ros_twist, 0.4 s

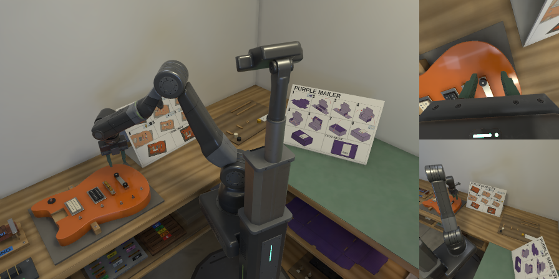R 387 412 976, 6 1 -100, 2 -100 -1, 48. Base. Camera -783 451 1869, 75 -31 -59, -40 -91 -4

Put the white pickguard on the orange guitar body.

twist: {linear: {x: 0.041, y: -0.233, z: 0.001}, angular: {x: 0.01, y: 0.02, z: -0.36}}
gripper: {position: 0.048}
cmd_vel: {linear: {x: 0.000, y: 0.000}, angular: {z: 0.000}}
